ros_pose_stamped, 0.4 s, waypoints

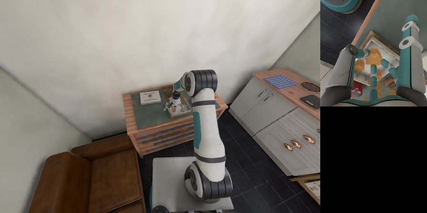R 645 34 111, 1 0 -100, 100 -3 1, 36, tips 0 -25 145, 100 -33 140, 16 21 145, -15 21 145, -89 -29 145. Base. Camera 20 185 899, 64 -2 -77, -3 -100 0
pose: {position: {x: 0.6454, y: 0.0342, z: 0.1108}, orientation: {x: 0.719, y: 0.695, z: 0.001, w: 0.002}}
gripper: {position: 0.0360}
thumb: {thumb_x: 0.0000, thumb_y: -0.0252, thumb_z: 0.1452}
index: {index_x: 0.1000, index_y: -0.0327, index_z: 0.1399}
middle: {middle_x: 0.0156, middle_y: 0.0215, middle_z: 0.1453}
ring: {ring_x: -0.0153, ring_y: 0.0214, ring_z: 0.1453}
little: {little_x: -0.0894, little_y: -0.0289, little_z: 0.1453}
base: {forward: 0.0000, left: 0.0000, turn_left: 0.000}

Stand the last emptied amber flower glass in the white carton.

pose: {position: {x: 0.6448, y: 0.0335, z: 0.0690}, orientation: {x: 0.719, y: 0.695, z: 0.001, w: -0.004}}
gripper: {position: 0.0210}
thumb: {thumb_x: 0.0000, thumb_y: -0.0119, thumb_z: 0.1389}
index: {index_x: 0.1001, index_y: -0.0324, index_z: 0.1402}
middle: {middle_x: 0.0085, middle_y: 0.0113, middle_z: 0.1402}
ring: {ring_x: -0.0090, ring_y: 0.0116, ring_z: 0.1408}
little: {little_x: -0.0891, little_y: -0.0287, little_z: 0.1454}
base: {forward: 0.0001, left: -0.0002, turn_left: 0.000}
